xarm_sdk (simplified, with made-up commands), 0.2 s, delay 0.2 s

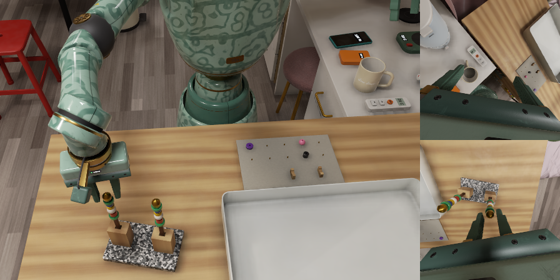R 636 -442 227, -1 -1 -100, -7 -100 1, 28. L 338 412 280, 43 -3 -90, 38 -90 22, 110. Base. Camera 1078 -372 874, -61 19 -77, 30 95 0
right.set_servo_cartesian([635.6, -442.1, 226.7, 179.2, 0.5, -4.0])
right.set_gripper_position(218)
left.set_servo_cartesian([337.9, 412.1, 279.8, 166.5, -22.1, 28.4])
left.set_gripper_position(850)
base.move(0.0, 0.0, 0.0)

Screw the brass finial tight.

right.set_servo_cartesian([635.4, -443.4, 226.1, 179.2, 0.5, -4.5])
right.set_gripper_position(188)
left.set_servo_cartesian([337.7, 411.9, 280.0, 166.5, -22.1, 28.4])
base.move(0.1, 0.2, 0.0)
